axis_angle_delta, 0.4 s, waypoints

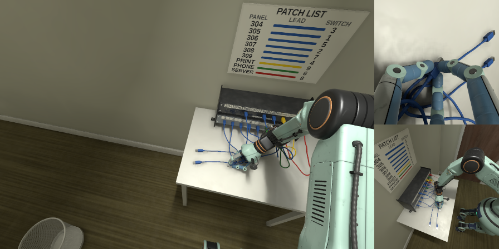R 427 80 17, -23 55 -80, 64 71 30, 10, tips 0 -13 145, 9 5 145, -12 9 146. Base. Camera 46 226 758, 61 13 -78, 21 -98 0

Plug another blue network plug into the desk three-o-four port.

position: 0.1 -0.1 0.0; rotation: -0.65 -0.70 -0.30 0.1; gripper: 2.0; thumb: 0.0 -0.5 0.1; index: 0.7 0.4 0.1; middle: -0.4 0.1 0.0
base: 0.0 0.0 0.0
